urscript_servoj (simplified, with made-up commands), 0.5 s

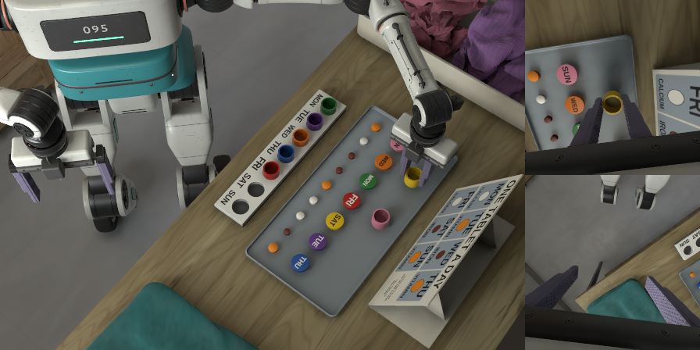R joints 120 17 -96 79 -62 98 -118, 465 -56 282, 0 0 -100, 0 100 0, 128. L joints 75 85 -80 73 90 -84 -57, 383 632 41, 0 0 -100, 70 71 0, 36. Torso joints 313. Base. Camera 1179 257 1562, -48 3 -88, 11 99 -3
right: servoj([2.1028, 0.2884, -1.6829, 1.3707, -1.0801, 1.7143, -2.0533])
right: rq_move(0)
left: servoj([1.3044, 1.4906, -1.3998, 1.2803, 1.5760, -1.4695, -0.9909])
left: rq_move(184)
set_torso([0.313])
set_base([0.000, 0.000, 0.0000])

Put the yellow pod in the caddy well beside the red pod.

left: servoj([1.3284, 1.5489, -1.3261, 1.6503, 1.5637, -1.5709, -0.6771])
left: rq_move(255)
set_base([0.000, 0.000, 0.0003])
